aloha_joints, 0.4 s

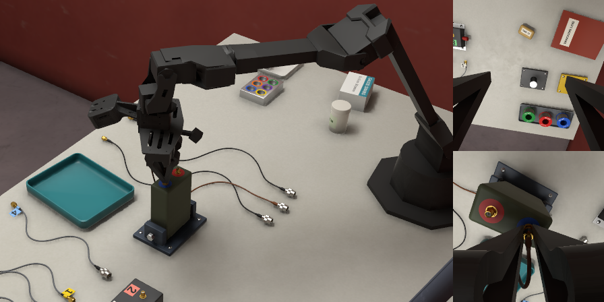R joints 45 34 57 0 90 20, 423 -106 954, -1 -1 -100, -43 90 0, 7. L joints -2 -1 77 4 106 -2, 397 470 1119, -3 -7 -100, 1 100 -7, 66. Camera -73 715 1734, 34 -72 -60, -88 -47 6
[-0.038, -0.022, 1.348, 0.068, 1.852, -0.033, 1.00, 0.787, 0.597, 0.991, 0.001, 1.570, 0.343, 0.11]

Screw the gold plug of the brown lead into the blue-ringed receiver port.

[-0.038, -0.022, 1.348, 0.068, 1.852, -0.033, 1.00, 0.787, 0.597, 0.991, -0.006, 1.577, 1.247, 0.00]
